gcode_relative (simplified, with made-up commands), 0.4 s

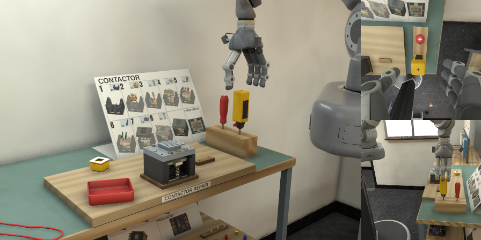R 456 -513 1107, -1 0 -100, -47 -88 0, 105, tips 0 -65 176, 30 63 178, 0 63 178, -30 63 178. Base. Camera 102 807 1321, 39 -88 -25, -91 -41 1

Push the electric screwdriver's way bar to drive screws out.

G91 G1 X9.6 Y-1.3 Z-0.3 A0.5 B-0.1 C4.2 S105.7
